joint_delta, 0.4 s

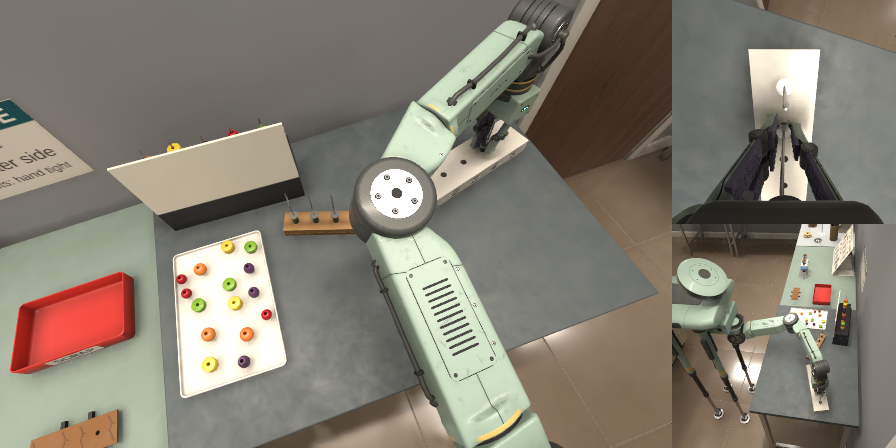R joints -10 105 90 75 -105 -94 11, 753 -289 921, 0 0 -100, -97 -23 0, 16. Torso joints 618. Base. Camera 382 125 1486, 48 -8 -88, -34 -94 -10

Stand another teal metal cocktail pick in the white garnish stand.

R499500500501500501499512 B500500500
